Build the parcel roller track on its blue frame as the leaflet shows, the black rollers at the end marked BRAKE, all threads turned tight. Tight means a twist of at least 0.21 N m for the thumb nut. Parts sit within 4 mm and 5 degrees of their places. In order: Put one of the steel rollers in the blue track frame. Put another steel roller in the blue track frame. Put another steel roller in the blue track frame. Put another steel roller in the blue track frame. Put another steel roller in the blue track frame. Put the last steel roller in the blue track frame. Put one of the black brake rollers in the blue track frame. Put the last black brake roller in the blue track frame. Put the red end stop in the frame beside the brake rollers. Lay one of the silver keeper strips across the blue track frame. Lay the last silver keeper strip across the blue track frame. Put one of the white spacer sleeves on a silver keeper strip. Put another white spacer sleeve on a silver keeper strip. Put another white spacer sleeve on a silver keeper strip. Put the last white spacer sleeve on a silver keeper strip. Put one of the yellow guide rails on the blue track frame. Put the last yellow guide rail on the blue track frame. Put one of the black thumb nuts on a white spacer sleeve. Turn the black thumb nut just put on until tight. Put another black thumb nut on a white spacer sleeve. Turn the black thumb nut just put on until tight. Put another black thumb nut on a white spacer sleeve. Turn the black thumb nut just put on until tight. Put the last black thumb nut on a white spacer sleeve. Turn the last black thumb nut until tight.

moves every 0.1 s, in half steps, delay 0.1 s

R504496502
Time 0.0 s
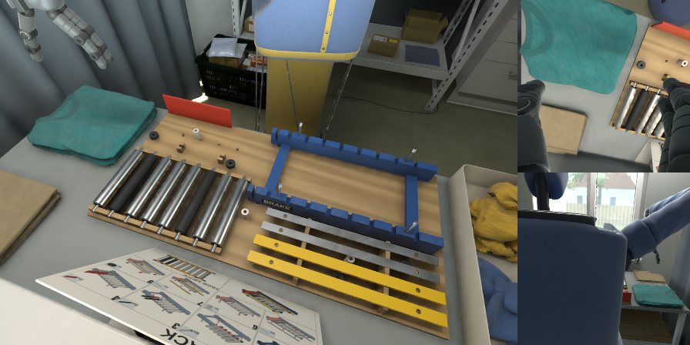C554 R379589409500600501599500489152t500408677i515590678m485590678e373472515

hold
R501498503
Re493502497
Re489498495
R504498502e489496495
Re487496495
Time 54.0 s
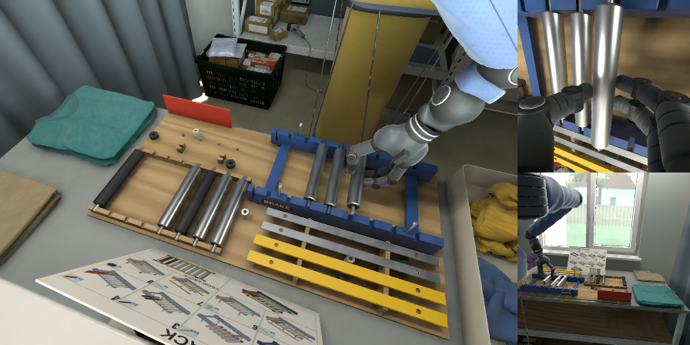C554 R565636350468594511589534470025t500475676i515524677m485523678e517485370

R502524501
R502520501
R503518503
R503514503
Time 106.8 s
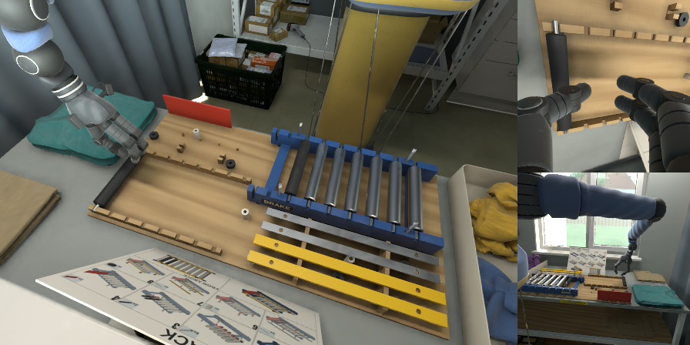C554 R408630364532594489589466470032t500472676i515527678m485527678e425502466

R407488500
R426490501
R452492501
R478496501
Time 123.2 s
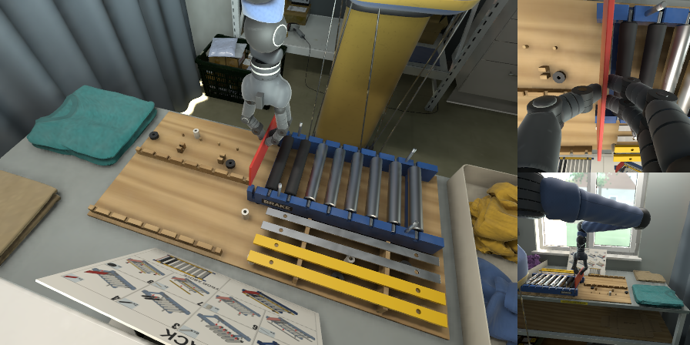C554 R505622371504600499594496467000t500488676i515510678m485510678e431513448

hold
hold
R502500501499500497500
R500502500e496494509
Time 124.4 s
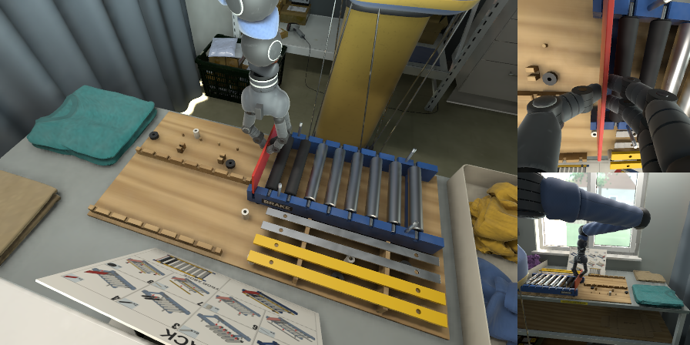C554 R505630371507600498594492468000t500488676i515510678m485510678e431513449

R504522502
R501514503
R501504503
Ri500483491
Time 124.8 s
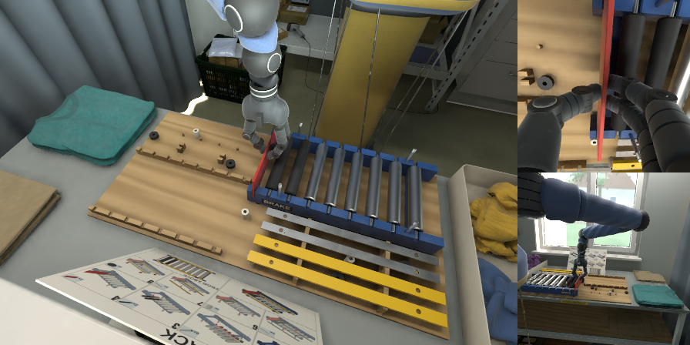C554 R505635371507600498594492468000t500488676i515510678m485510678e432515448

hold
R502498501
hold
R503494499
R503492499
R503496499
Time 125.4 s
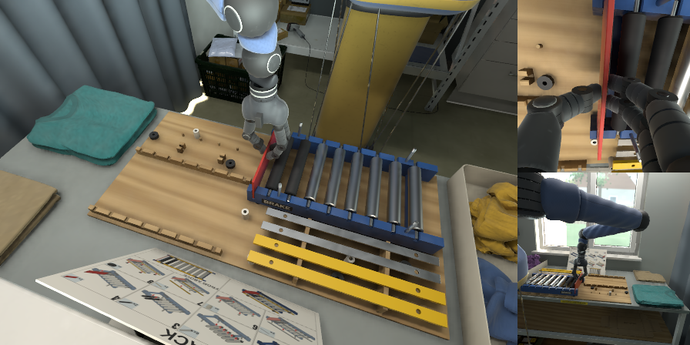C554 R505634370507600498594492468000t500488676i515510678m485510678e432515448

R503500499
R502500501
hold
hold
hold
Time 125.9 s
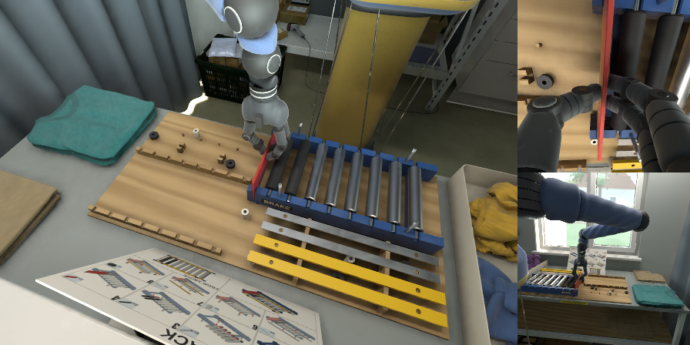C554 R505635370507600498594492468001t500487676i515511678m485511678e432515448

Rt500511495i500491496m500491496
Rt500499500i500499500m500499500
Rt500498500i500501500m500501500
Rt500498500i500503500m500503500
R502500501t500497500i500504500m500504500
Rt500495500i500506500m500507500
Rt500495500
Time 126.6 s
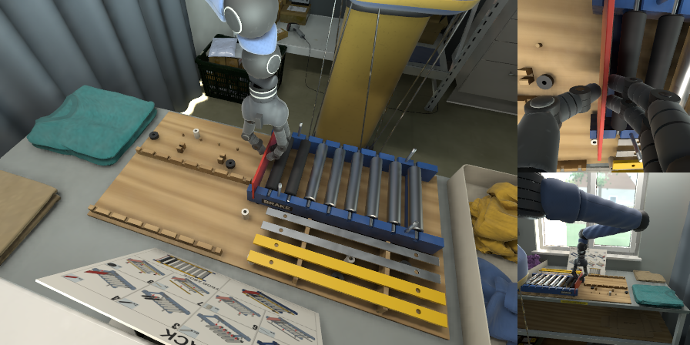C554 R505635370507600498594492468006t500484676i515513678m485513678e432515448

Rt500497500
hold
Ri500501500
R502484501
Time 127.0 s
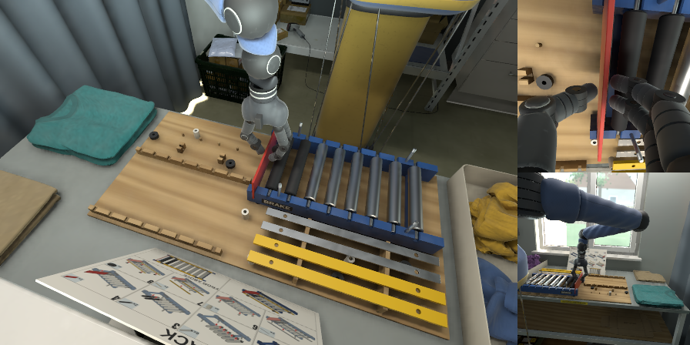C554 R505635370507600498594492468016t500480676i515518678m485519678e432515448

R502464501
R512444488500498500500t500501500i500499500m500498500
R530430465500494500500t500506498i500495498m500494498e513466464
R546440441501478503500t500503500i500497500m500496500
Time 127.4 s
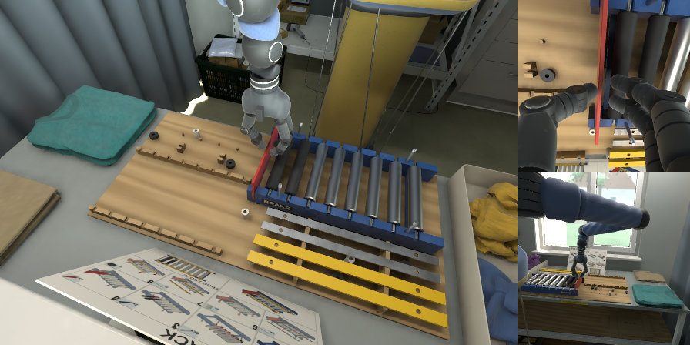C554 R507624366508600498595492470013t500482676i515517678m485517678e433510445

R557466422503454503500t500504499i500496499m500496499e551452395
R562486415502436505500t500511496i500491497m500491497
R563492414500428504500t500501500i500499500m500498500e564472395
R563498418498426504500t500506498i500496499m500495498e566484404
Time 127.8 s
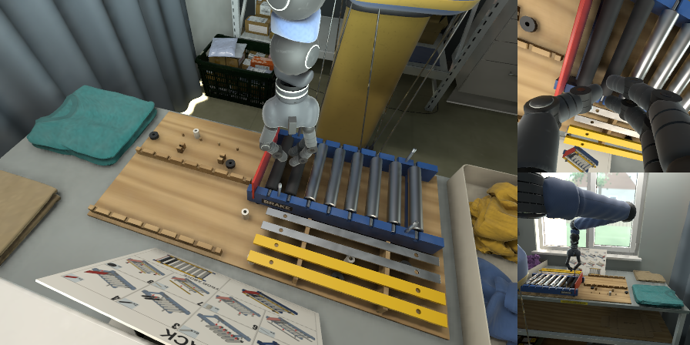C554 R520620348505600502599495514000t500490674i515510676m485510676e446502421

R560496419497428503500t500497502i500503502m500502501e580462403
R560496419497428503500t500496503i500503502m500504502e582452409
R562494415496426505500t500495503e587468413
R564500416496428505500t500497501m500503501e583488422
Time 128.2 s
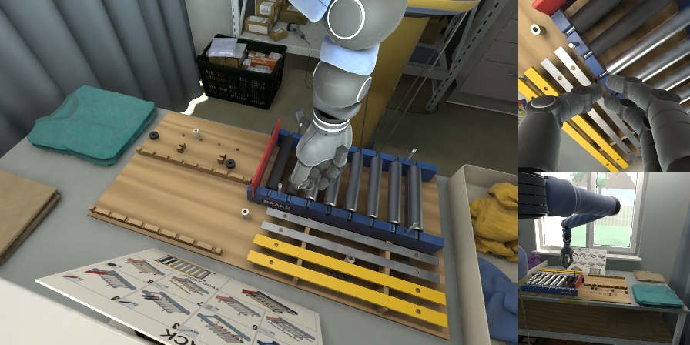C554 R531620331502600503580496559004t500486676i515513678m485512678e459495405

R564508416495430502500e582494430
R558520420496438500500
R551542430497454501500
R543550444497470501500
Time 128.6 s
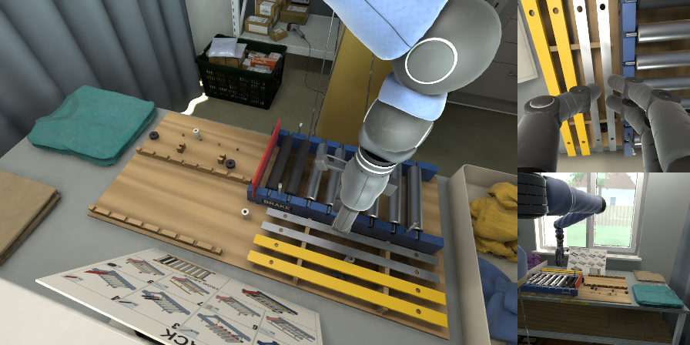C554 R544624312500600502542498591007t500485676i515514678m485514678e479492388

R530546465496486500500
R517532481496496500500
R506512496
hold
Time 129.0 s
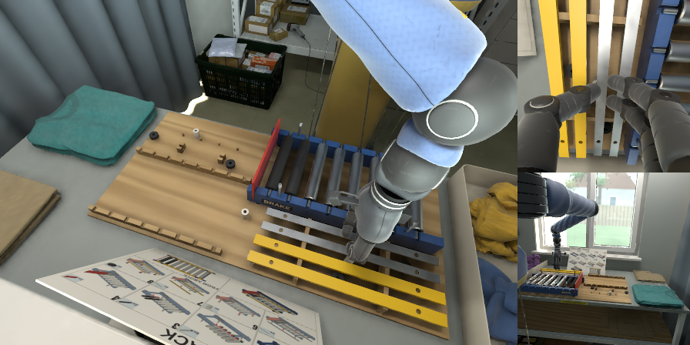C554 R549633305500600501532500595007t500485676i515514678m485514678e490499381

hold
hold
R502518501
R502534501
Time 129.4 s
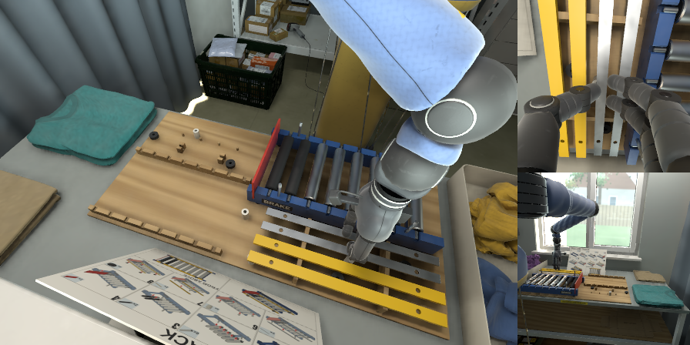C554 R549634305500600500532500595007t500485676i515514678m485514678e490500381

R501538503
R501532503
R503526503
R503520503
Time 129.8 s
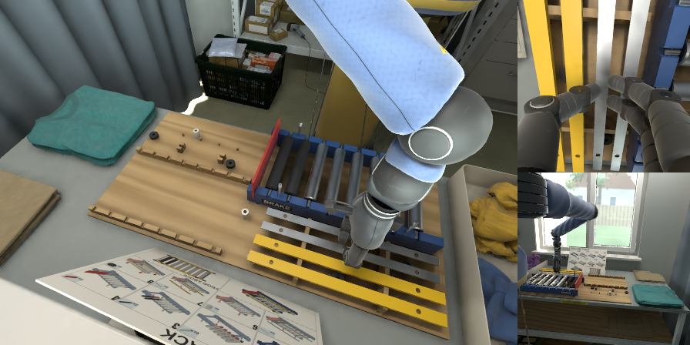C554 R549642305500600500532500595007t500485676i515514678m485514678e490504380

R502508501500500500500
hold
Rt500504501i500495500m500495500
R501500503
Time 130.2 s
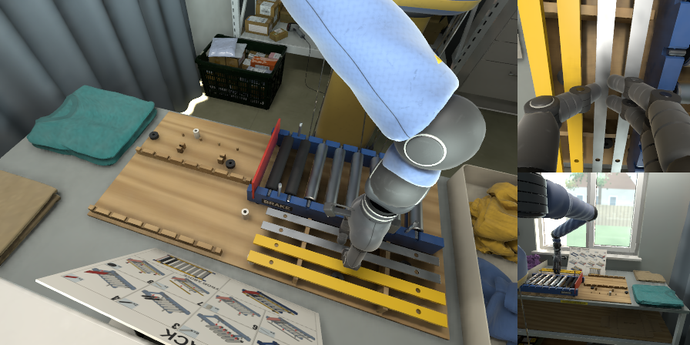C554 R549644305500600500532500595005t500486676i515513678m485513678e491506380

Ri500494500m500495500
Rt500502499i500498499m500498499
Rt500509496i500492497m500493497
Rt500516492i500486494m500487494
Rt500521489i500483492m500483492
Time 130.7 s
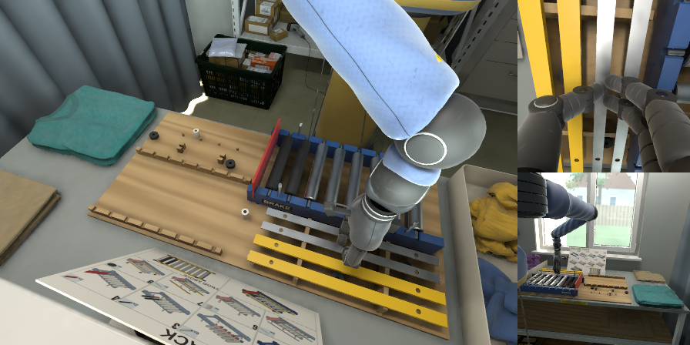C554 R549643305500600500532500595000t500489676i515509678m485510678e491506380

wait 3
R501482503
R502460505
R506430516e488456508
R510412533e479444515
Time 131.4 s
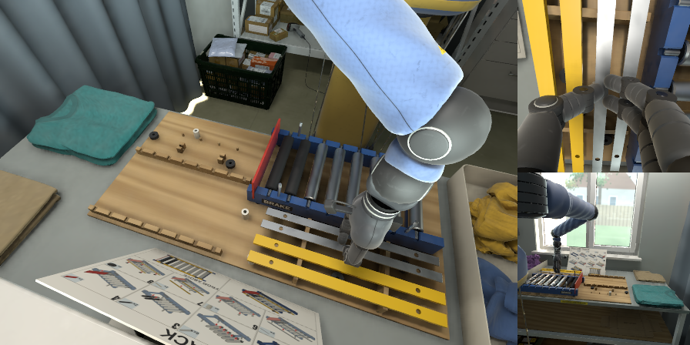C554 R549640305500600500532500595000t500489676i515509678m485509678e490504381

R514410549e472448521
R516426565e468460524
R520456582e471476522
R522480592
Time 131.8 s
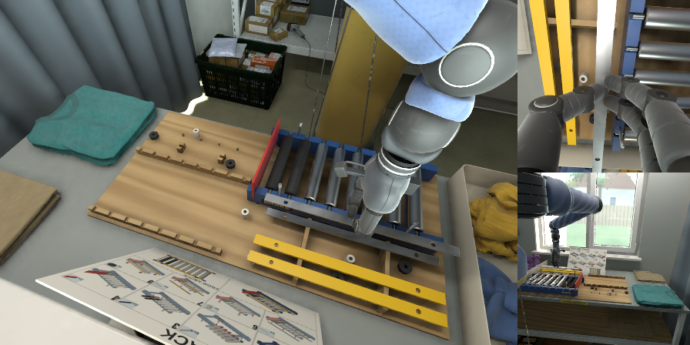C554 R552621317500600499533501595000t500489676i515509678m485509678e481490387

R526492598
R525496600
R524498602e474502520
R524498602e483502515
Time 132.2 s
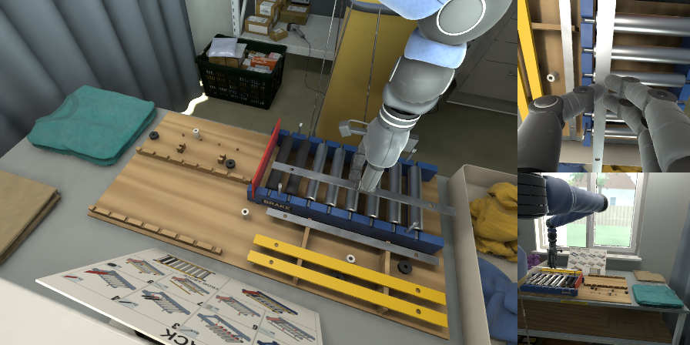C554 R557620339500600499533501595000t500489676i515509678m485509678e474490392

R525498600e480504516
R526498598
R524498597
R522500592
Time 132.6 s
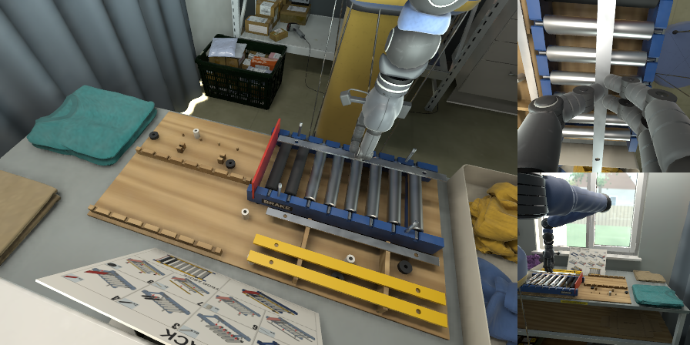C554 R562620358500600499533501595000t500489676i515509678m485509678e471490395

R518508571e494514504
R514514545e501510498
R509510521e497512501
R504502506e497506503
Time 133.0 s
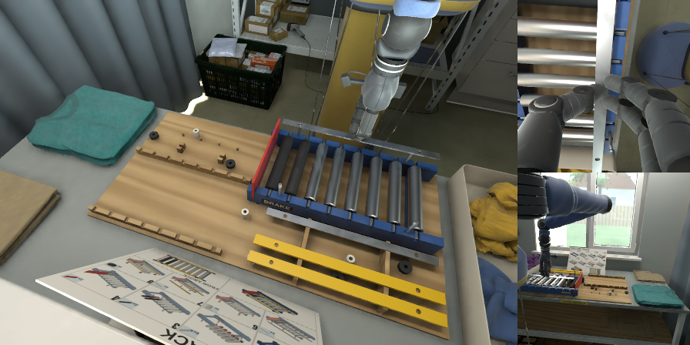C554 R565622374500600500532500595000t500489676i515509678m485509678e471492395

hold
hold
hold
hold
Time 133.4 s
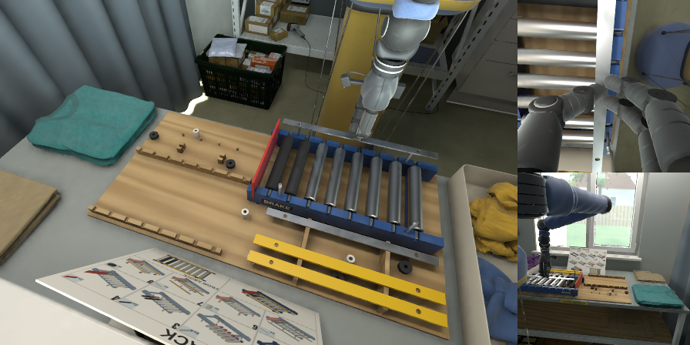C554 R565622375500600500533500595000t500489676i515509678m485509678e471492395

R506500511
R510502524
R511502526
R510502522
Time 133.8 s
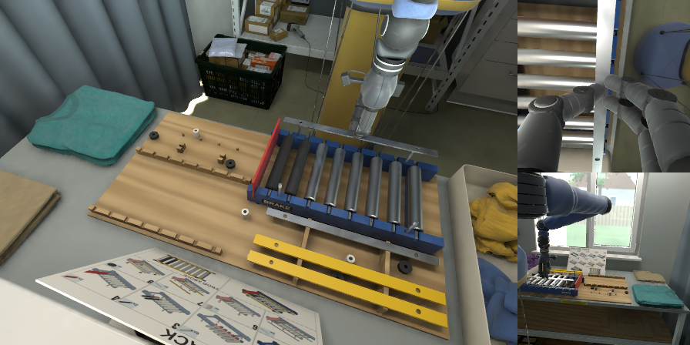C554 R566623378500600501533500595000t500489676i515509678m485509678e471493395

R507510514
R504516506
R502518501
R502518501
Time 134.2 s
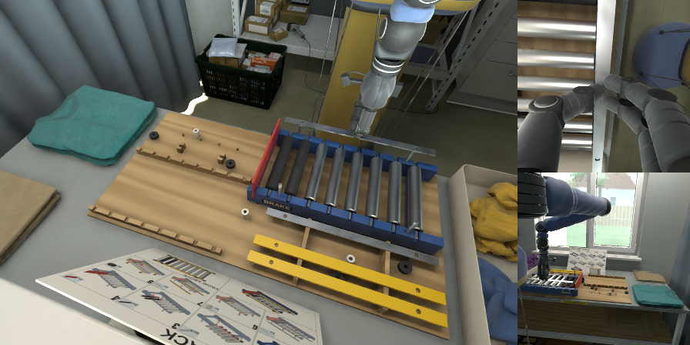C554 R567626380500600501532500595000t500489676i515509678m485509678e471496394

R502510501
R500502500
R502498501
R506498500
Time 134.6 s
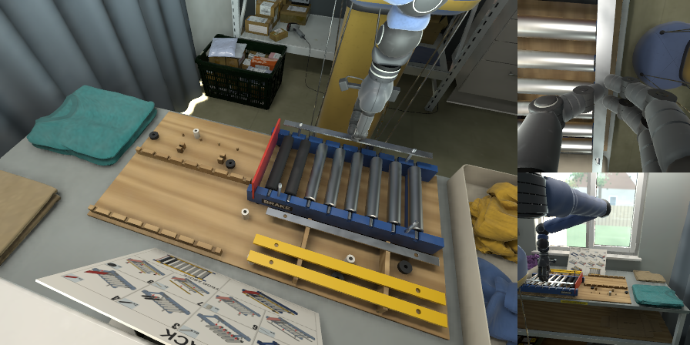C554 R567628380500600501532500595000t500489676i515509678m485509678e471498394

R508498501
R505498504
R502498505
R500498504
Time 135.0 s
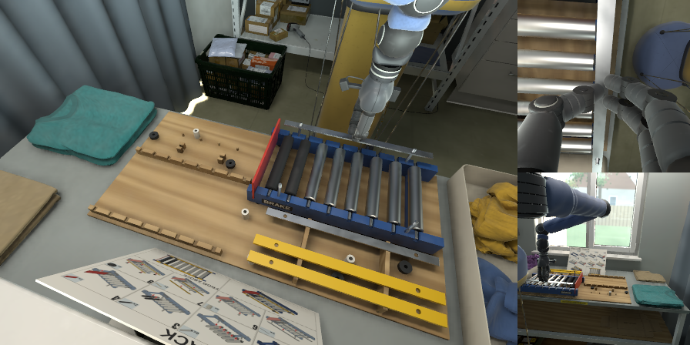C554 R567629380500600500532500595000t500489676i515509678m485509678e472498393

R501498503
R502500501
hold
hold
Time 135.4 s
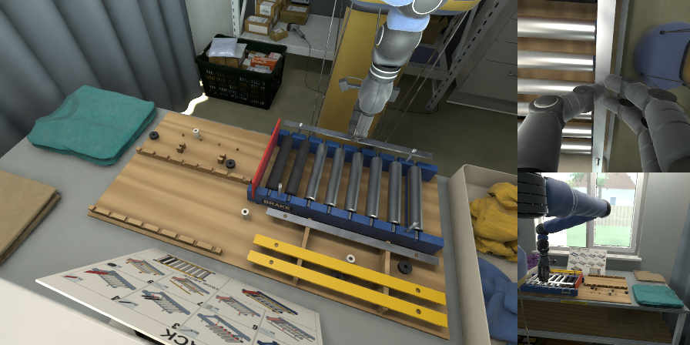C554 R567629380500600501532500595000t500489676i515509678m485509678e471499394

hold
R504518502
R504538502e504528495
R502540501
R502532501
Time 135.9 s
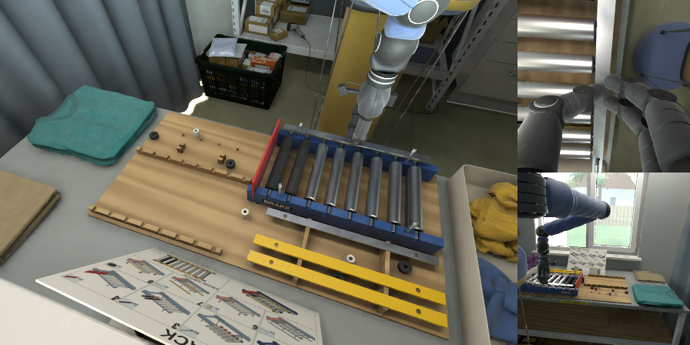C554 R567635380500600501532499595000t500489676i515509678m485509678e473503393

R501518503
hold
hold
hold
